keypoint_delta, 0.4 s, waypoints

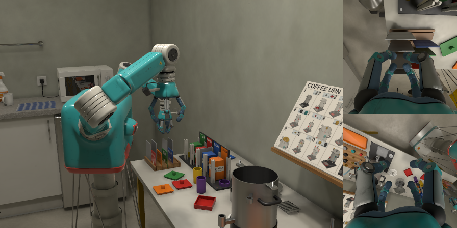R -20 306 1167, 0 100 0, 0 0 100, 60, tips 0 -37 123, 36 0 123, 0 36 123, -36 0 123. L -52 604 2018, -3 100 -1, 92 3 -40, 24, tips 0 19 123, 19 0 123, 0 -19 123, -19 0 123. Base. Camera 784, -1 24 97, 100 2 0

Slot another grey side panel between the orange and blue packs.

R500500500501500505501500496t500500500i500500500m500500500r500500500 L502553499492500503507501497t500496500i495500500m500505500r505500500 B500500500
